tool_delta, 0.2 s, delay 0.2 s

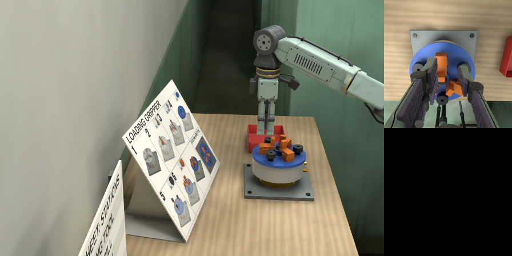R 205 622 1427, 0 100 0, 8 0 100, 32. Base. Camera 1656, 0 40 92, 100 0 0

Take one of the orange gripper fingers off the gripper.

R501487533 B500500500
